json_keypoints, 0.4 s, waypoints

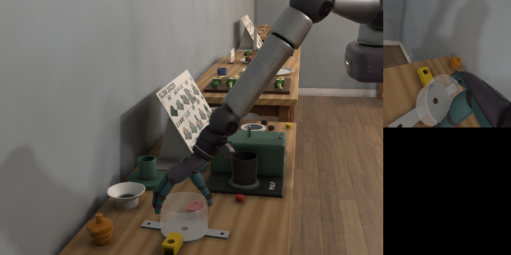R 552 458 67, 0 0 -100, 88 48 0, 96, tips 15 -18 120, 21 114 119, 4 112 123, -12 108 121, -28 106 101. Base. Camera 275 1449 603, 23 -92 -30, -97 -24 -3
{"arm": {"points": [552.1, 458.5, 187.1, 501.5, 430.6, 67.0, 603.2, 486.4, 67.2], "thumb": [15.0, -17.7, 119.6], "index": [21.0, 114.4, 118.6], "middle": [4.1, 111.8, 122.8], "ring": [-12.4, 108.1, 121.1], "little": [-28.2, 106.2, 101.1]}, "base": [0.0, 0.0, 0.000]}

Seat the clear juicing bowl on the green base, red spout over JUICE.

{"arm": {"points": [551.3, 442.5, 207.1, 500.2, 414.8, 87.2, 601.9, 470.7, 87.0], "thumb": [14.9, 6.6, 124.0], "index": [20.2, 96.5, 124.6], "middle": [4.1, 96.9, 124.8], "ring": [-12.4, 104.5, 121.6], "little": [-28.2, 104.2, 102.1]}}
